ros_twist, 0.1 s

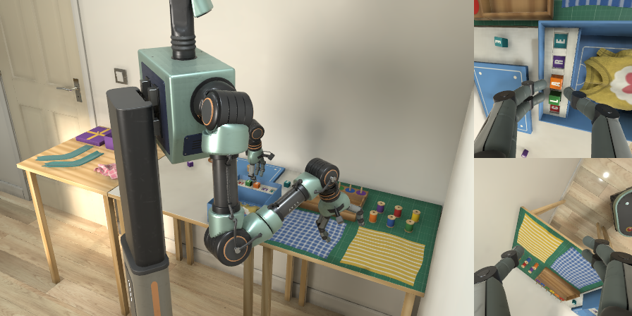R 434 -269 1049, 42 0 -91, -85 34 -40, 92, tips 0 -55 146, 12 54 147, -12 54 147. L 460 340 925, 16 13 -98, -78 -60 -20, 27, tips 0 25 145, 12 -18 146, -12 -20 146. Base. Camera -313 -1114 1819, 38 81 -44, 91 -42 0

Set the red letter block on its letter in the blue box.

right_twist: {linear: {x: 0.000, y: 0.000, z: 0.000}, angular: {x: 0.00, y: 0.00, z: 0.00}}
right_gripper: {position: 0.092}
right_thumb: {thumb_x: 0.000, thumb_y: 0.000, thumb_z: 0.000}
right_index: {index_x: 0.000, index_y: 0.000, index_z: 0.000}
right_middle: {middle_x: 0.000, middle_y: 0.000, middle_z: 0.000}
left_twist: {linear: {x: 0.000, y: 0.001, z: 0.012}, angular: {x: 0.00, y: 0.00, z: 0.00}}
left_gripper: {position: 0.027}
left_thumb: {thumb_x: 0.000, thumb_y: 0.000, thumb_z: 0.000}
left_index: {index_x: 0.000, index_y: 0.000, index_z: 0.000}
left_middle: {middle_x: 0.000, middle_y: 0.000, middle_z: 0.000}
cmd_vel: {linear: {x: 0.000, y: 0.000}, angular: {z: 0.00}}
